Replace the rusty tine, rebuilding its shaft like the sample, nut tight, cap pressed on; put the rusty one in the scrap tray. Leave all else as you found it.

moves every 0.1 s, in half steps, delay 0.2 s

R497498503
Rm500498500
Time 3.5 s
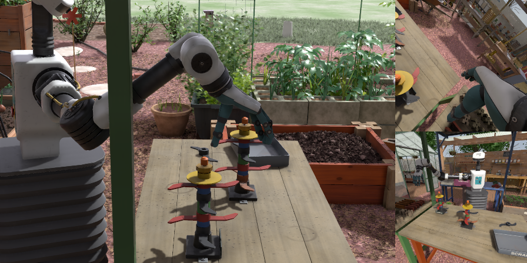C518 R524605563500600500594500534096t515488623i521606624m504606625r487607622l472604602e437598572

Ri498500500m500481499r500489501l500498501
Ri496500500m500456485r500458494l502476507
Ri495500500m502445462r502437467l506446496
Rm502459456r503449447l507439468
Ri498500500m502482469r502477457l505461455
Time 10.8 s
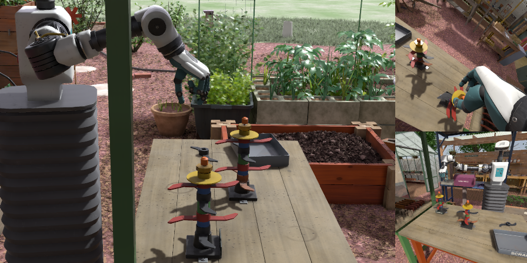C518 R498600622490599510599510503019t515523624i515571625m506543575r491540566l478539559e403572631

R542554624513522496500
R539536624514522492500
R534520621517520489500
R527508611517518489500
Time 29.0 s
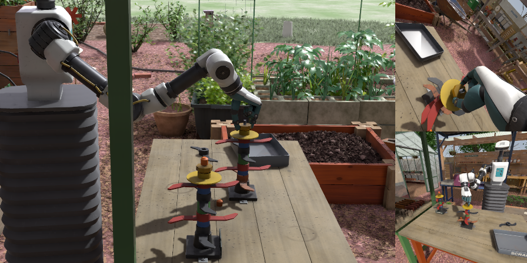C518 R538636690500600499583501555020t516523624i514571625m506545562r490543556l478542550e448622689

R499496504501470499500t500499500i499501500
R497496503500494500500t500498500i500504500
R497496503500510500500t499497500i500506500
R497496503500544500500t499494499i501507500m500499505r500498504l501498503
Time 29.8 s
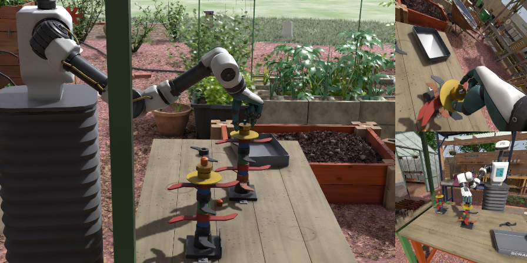C518 R538636690500600500583500556032t516514624i515578625m506544567r490541559l478541553e450619688

R499498504500614500500t500502500m500499504r500500502
R500498503499614499500l501499503
R499498501499616501500r500500502
R497496503499616501500r500500502
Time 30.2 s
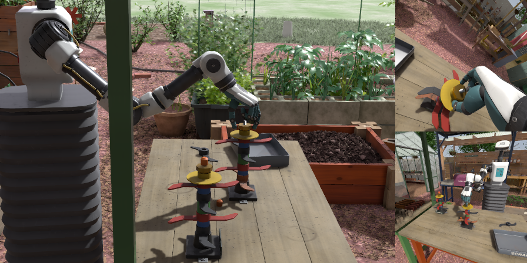C518 R538636690500600501599500484030t515515624i515578625m506544574r490541563l478539557e446628699

R497496503499616501500t500504500i500496500r500499502l500500501
R497496503499614501500
R497494503497608503500t500504500i500496500
R497494503496578501500t500504500i500499500
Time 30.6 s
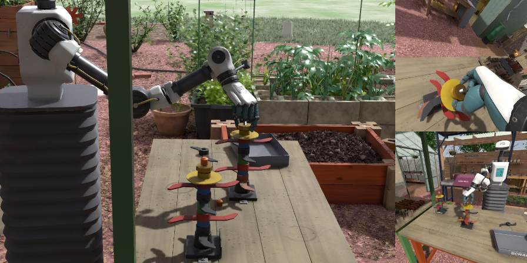C518 R538637690500600501559501419027t515518624i515576625m506544574r490540566l479539559e450624714

R497494503497540500500i500501500
R496496501500516500500t499504500i500501500
Rt499503500
R496496501500474500500t500504500
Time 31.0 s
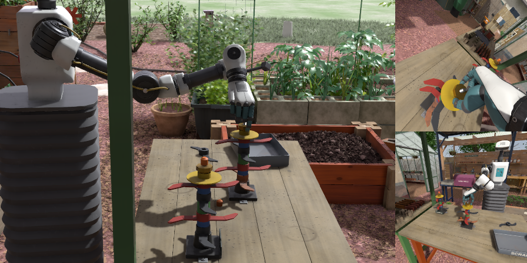C518 R539636690500600500518500402023t516522624i515575625m506544574r490540566l478539559e457613720

R497498500500434500500t500505499i500494499r500500499
R497498500500404500500t501512497i502486498m500500497r500500497l501501498
R496496499500392500500t501519495i503479496
R496496501500386500500i502482496m500500497r500500497l501501497
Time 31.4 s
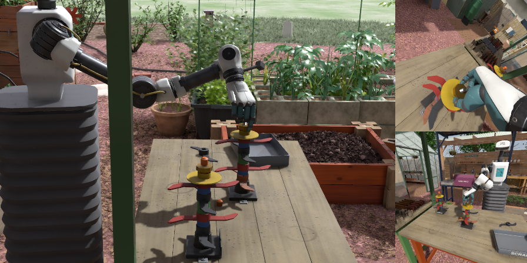C518 R538636691500600500542500409021t516523624i515575625m506544574r490540566l478539559e455617718

R499496501500382500500t500520495i502481496m500500497r500500497
R499496501500382500500m500500497r500500497l500500498
R499496501501382499500t500521494m500500497r500500497l500500498
R499496501501382499500
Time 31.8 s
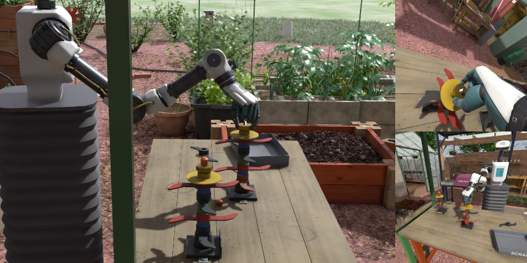C518 R538636690499600499593501463020t516523624i515572625m506544570r490540562l479540556e448627708

R499496501503384500500t500520495m500500497r500501497l500501498
R499496501501384501500
R500496503501386501500m500500497r500501498l500501498
R500496503503406500500t500511497i501490498m500500499l500500499
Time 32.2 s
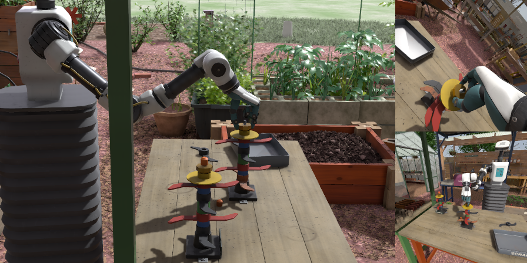C518 R538636690499600499592501540020t516523624i515572625m506544566r490541559l479540554e447625692

R500496503504444499500t500501500i500499500m500500501r500499501l500499501
R499496504501478499500t499499500i500502500m500500502
R497496503t499497500i500505500
R497496503500522500500t498495500i500506500m500500502r500500502l500500502
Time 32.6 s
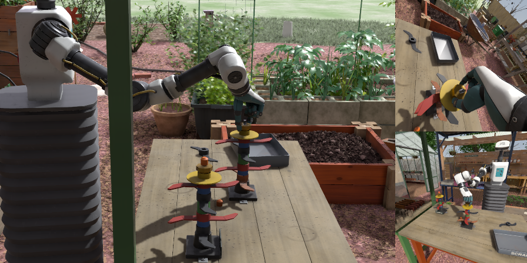C518 R538636690500600500559500581022t518521625i515572625m506544566r491540558l478540553e453612688

R499496501501560501500t497495499i500504500m500500505l500500503
R496498501501592501500m500500506r500500502
R494496503500608500500t499499500m500500505r500500502l500500503
R496496504499614499500m500500503
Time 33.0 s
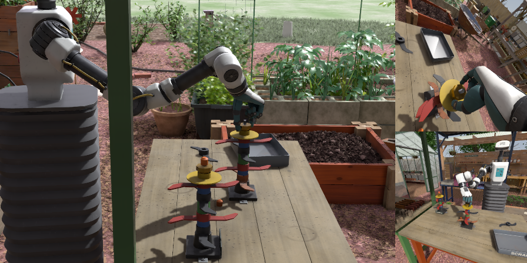C518 R539636690499600500576501565030t516516624i515578625m506543570r491540560l478540556e451616688

R499496504499614499500r500500502
R499496504500614500500r500500502l501500501
R500496503500614500500l501500501
R499498501499616501500r500500502
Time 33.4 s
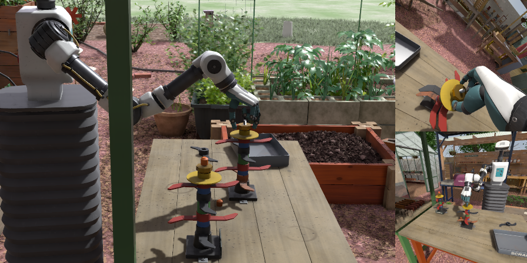C518 R538636690500600500600500495030t515515624i515578625m506543574r491540563l478540558e446627697

R497498503499614501500l500499501
R497496503499614501500t500505500i500495500r499500502
R497496503499612501500
R497494503496598501500t500505500i500495500
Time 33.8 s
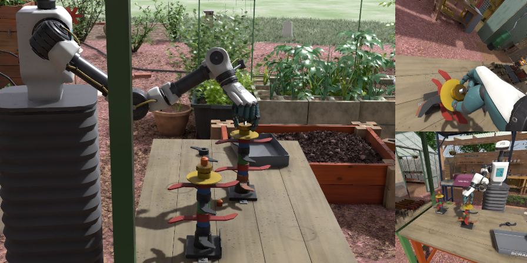C518 R538636690500600501568501427030t515516624i515578625m506543574r491540565l479539559e449626712

R497494503497564500500t500504500i500495500
R497496503499530501500t500501500i500499500
R496496501500510500500t500507498i500491498m500500499r500500499l501501499
R494496503500494500500t501515496i501484496m500500497r500500497l501500497
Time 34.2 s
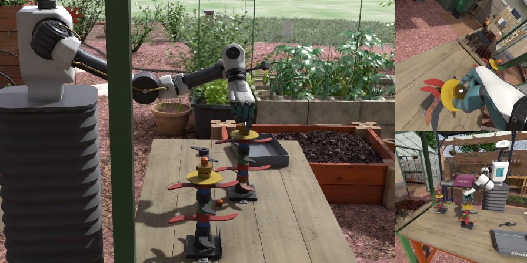C518 R539636690500600500519500402023t515521625i515574626m506543574r490540566l478539560e457614719

R496496504500458500500t501518495i502481495l501500497
R497496503500422500500t500512497i502486497m500500497r500500497l501500497
R496494501500396500500t500510498i502487497m500500497r500500497l501501497
R496494501500388500500t499505499i501492499m500500497
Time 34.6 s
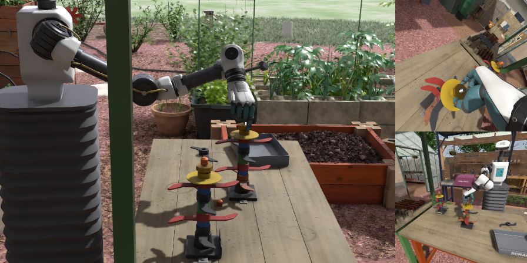C518 R538636690500600500533500405020t516523624i515573625m507543571r490540563l479539557e456615719

R497494503500384500500t499507499i501491499m500500497r500500497l500500498
R497496503500384500500t499509498i501489498m500500497r500501497l500500498
R497496503500382500500t500512498i502486497m500500497l500500498
R499496501500380500500t500514497i502485497m500500497r500501498l500501498
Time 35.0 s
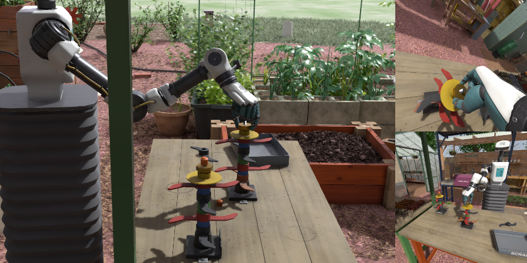C518 R538636690500600499588500452021t516522624i515573625m507544567r490540560l479540554e448627710

R499496501501384501500t500516496i502483496r500501498
R499494501503384500500t501518496i503482496m500501498l500501499
R499494501503384500500r500501499l500501499
R499494501503390500500t500519496m500501499r500502499
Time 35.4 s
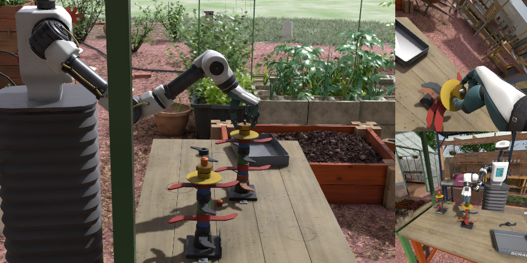C518 R538636690499600498596501529021t515522624i515572625m507544564r490541557l478541552e447626694

R497494503503422500500
R497494503503462500500
hold
hold
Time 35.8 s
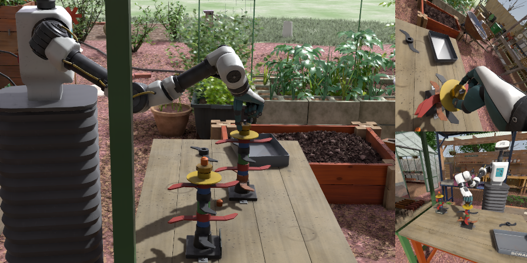C518 R538636690500600499561500580022t516521624i516571625m507545563r490543556l478541551e453614688

R497496503500498500500t500517496i501486497
R499496501t500507499i500494499
Rt500499500i500501500
R499496501500510500500t500497500i500502500
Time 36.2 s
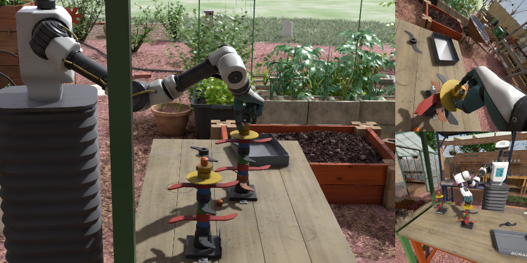C518 R538636690500600500558500581022t515521624i516571625m507545563r490543556l478541551e453612688

R499496501500544500500t500495500i500504500
R496498501499582501500i500504500
R494498503500604500500m500500501r500500501l500500501
R494496503500612500500i500502500m500499505r500498504l500500503
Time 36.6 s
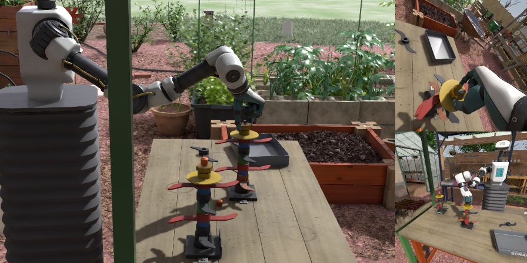C518 R539636690500600500571500570028t515517624i516574625m507545563r490543556l478541551e452615688

R497496503501614499500m500499506r500499503l500499503
R499496504500614500500i499501500m500500506r500498506l501498505
R499496504497614500500m500500506l500499503
R497498503499616501500m500500505r500500504
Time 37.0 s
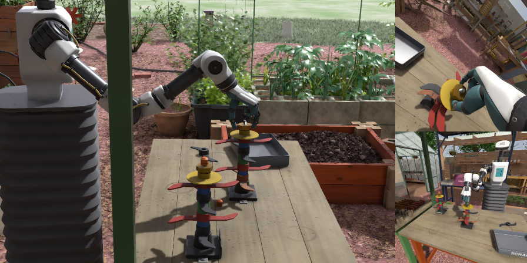C518 R538636690500600501600500502030t515515624i516577625m507544568r490542559l478541554e446627695

R499498501499616501500r500500502l500500502
R499496501499614501500t500505500i500495500m500500502r500500503l501499503
R497496503499614501500
R497496503497608500500t499505500i500495500
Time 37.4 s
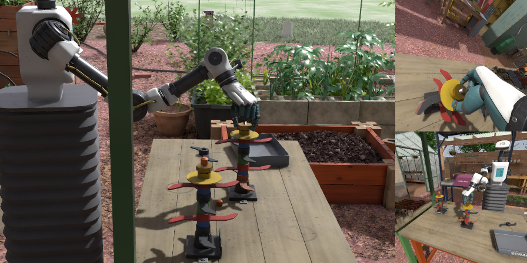C518 R538636690500600501573501432030t515515624i515577625m507544573r490541564l478540557e449626711

R497496503497580500500t500504500i500499500
R496494501499542501500t500504500i500499500
R494496503500516500500t500504500
R496496501500504500500t500501500i500497500
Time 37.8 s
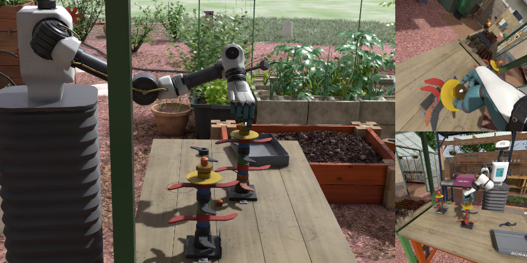C518 R539636690500600500520500402023t515521625i515575626m507544574r490540566l479539559e456614719

R496496501500472500500t500509498i501489498m500500498r500500498l500500499
R497496500500434500500t501516496i502481496m500500497r500500497l501500497
R496496501500404500500t501519495i503478495m500500497
R497496503500390500500t501519495m500500497r500500497l501501497
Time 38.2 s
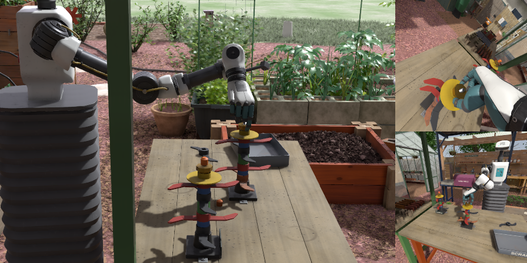C518 R538636690500600500527500404021t516523624i515573626m507544573r490541565l479539559e457614719

R497496503500386500500t501520495i503479495m500500497r500500497
R499496501500382500500m500500497l500500498
R499496501500382500500m500500497r500500497l500500498
R497496503500384500500
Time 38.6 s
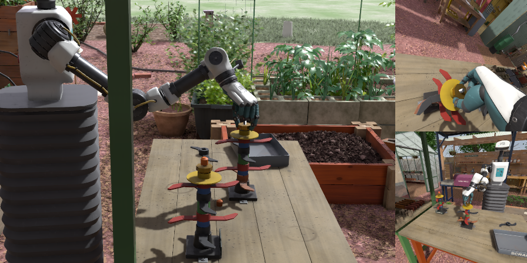C518 R538636690500600500584500446020t516523624i515572626m507544569r491540561l479540555e449626711

R497496503500384500500m500500497r499500497l500501498
R497496503500384500500
R497496503503384500500m500500497r500501498l500501498
R499496504503388500500
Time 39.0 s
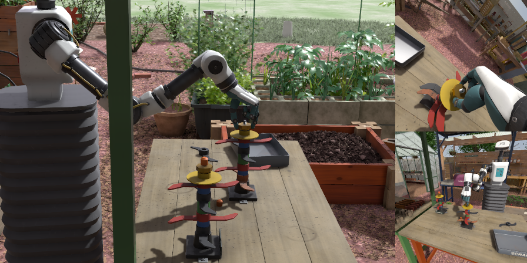C518 R538636690499600499598501522020t516523624i516572626m507544566r490540558l479540553e446627695

R499494504503406500500t500512498i501489498m500500499
R499494504501444499500t500501500i500499500m500500501r500499501l500500501
R497496503500478500500t500499500i500502500
R497496503500498500500t500497500i500505500
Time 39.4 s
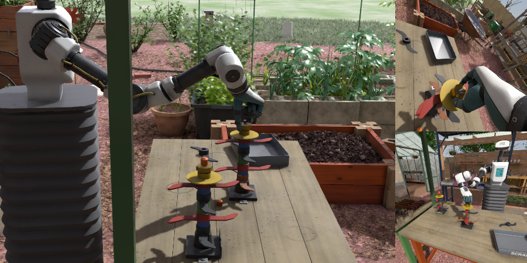C518 R538636690500600500562500579021t516522625i515572626m507544564r491541557l479541551e452615688

R497496503500522500500t499495500i500507500m500500503r500500502l500500501
R497496503500560500500t499495500i500505500m500500506l501498503
R496498501500592500500i500502500m500500506r499501504l501498503
R496498501499608499500t500499500m500500506r500500504l501498503
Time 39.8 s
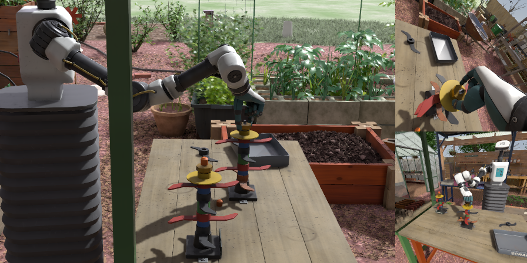C518 R538636690500600500565500576029t516517625i515578626m507544566r490540559l478541553e453613688

R497496503499614499500i500499500r500499503l500500502
R499496504500614500500r500499503l500500502
R499496504500614500500m500500501l500500502
R499498501499616501500
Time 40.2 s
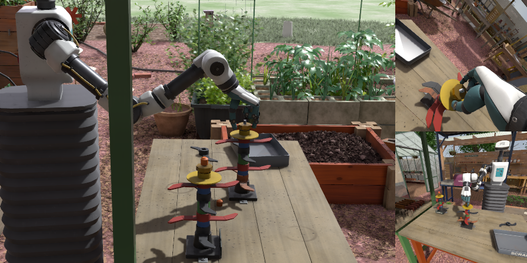C518 R538636690500600500599500514031t515515625i515578626m507544573r490540563l479539557e446626693

R497498503497614500500r500501501l500500502
R497496503497614500500r500501501
R497496503497614500500t500506500i500495500
R499494501499612501500
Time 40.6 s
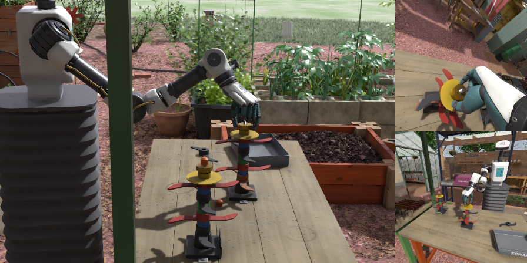C518 R538636690500600501581500441031t515515625i515578626m507544574r490540565l479539559e448627709

R497496503499598501500i500494500
R496494501497564500500t500506500i500499500
R494496503499532501500t500504499i500495499
R496496501500510500500t500509498i501489498m500500498r500500498l500501498
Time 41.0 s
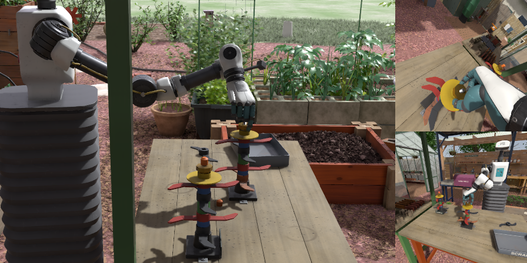C518 R538636690500600500524500403024t515520625i515575626m507544574r490540566l479539559e455616719

R496496501500494500500m500500497r500500497l501500497
R497496503500458500500t500509498i501489498m500500497l501501497
R497494503500422500500m500500497r500500497l501501497
R497494503500396500500m500500497r500500497
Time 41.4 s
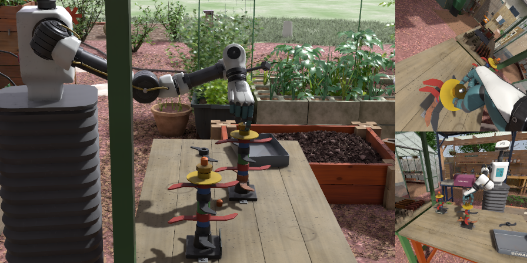C518 R538636690500600500520500402021t516522624i515573626m507544572r490540564l479539557e457613720

R497494503500388500500m500500497l500500498
R497494503500384500500m500500497r500500497l500500498
R497496503500382500500
R497496503500382500500t500510498i501488498m500500497r500501497l500501498
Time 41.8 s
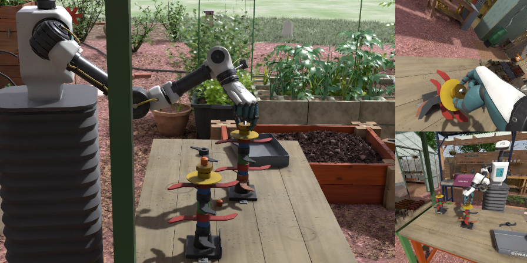C518 R538636690499600500577500436021t516522624i515573625m507544568r490540561l479540554e450625713

R497494503500382500500t500512497i502486497m500500497l500501498
R497494503501382501500t500514497i502485497
R499494501503382500500t501517496i503483496m500501498r499501499l500501499
R497494503503384500500t501519496i503482496
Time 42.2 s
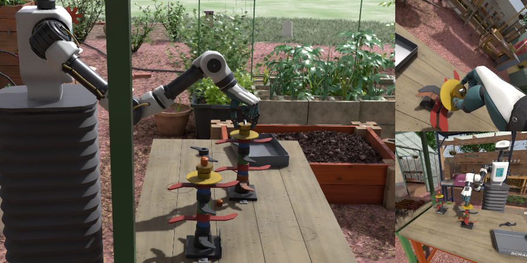C518 R538636690499600499600501509021t515522624i515572625m507544564r490541557l478541552e446627698

R497494503503392500500t501521495i502480495r500501499
R497494503501422499500t501519495i502482495r500501499
R497494503501462499500t501520495i502482495
Ri503481495r500501499
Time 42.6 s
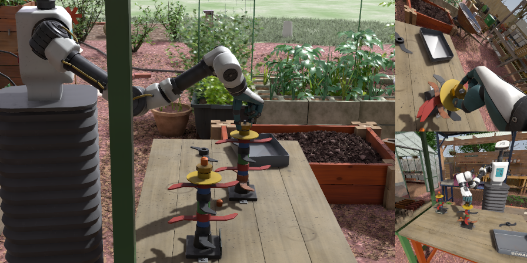C518 R538636690499600500566501575021t516522624i515571625m507545563r490542557l478542551e451616688

Rt500520495i502483496
Rt500516496i502486497
R497494503500500500500t500510498i501491498
R497494503500496500500t500502500i500498500
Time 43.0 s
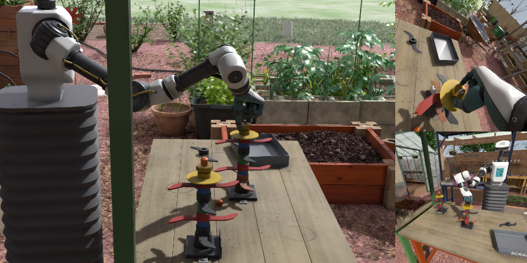C518 R538636690500600500559500581021t516522624i516571625m507545563r490543556l478542551e453612688

Rt500498500i500501500
R497496503500500500500t500497500i500503500
R497496503500518500500t500495500i500506500m500500502r500499502l500499501
R496498501499556501500t500495500m500499506l500500503
R496498501499590501500t500497500i500503500r500498506l501498505
